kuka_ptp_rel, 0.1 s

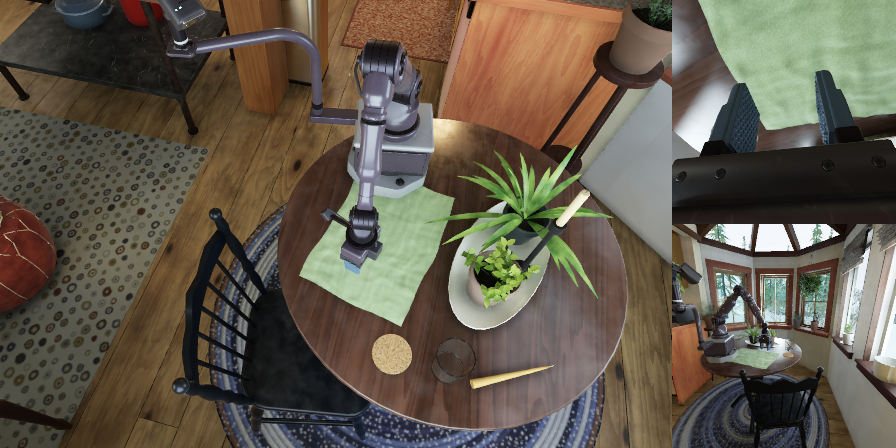R joints 19 38 10 113 -12 30 -65, 369 -73 845, -1 0 -100, -90 44 1, 50. Camera 859 -102 1804, -52 -3 -86, -8 100 1

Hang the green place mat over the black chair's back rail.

PTP_REL {A1 -1.29, A2 3.20, A3 -0.65, A4 -1.50, A5 -0.72, A6 -1.38, A7 0.59}
